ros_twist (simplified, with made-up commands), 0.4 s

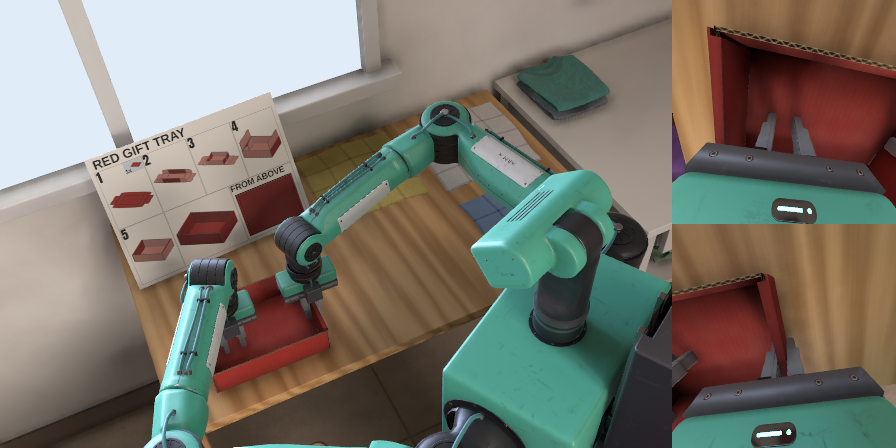R 546 9 786, 0 0 -100, -51 -86 0, 9. L 632 157 775, 1 -1 -100, -49 -87 0, 24. Base. Camera -171 663 2040, 47 -50 -72, -79 -61 -9

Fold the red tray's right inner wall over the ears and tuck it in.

right_twist: {linear: {x: 0.000, y: 0.001, z: -0.003}, angular: {x: 0.00, y: 0.00, z: 0.00}}
right_gripper: {position: 0.005}
left_twist: {linear: {x: 0.000, y: 0.000, z: 0.000}, angular: {x: 0.00, y: 0.00, z: 0.00}}
left_gripper: {position: 0.024}
cmd_vel: {linear: {x: 0.000, y: 0.000}, angular: {z: 0.000}}
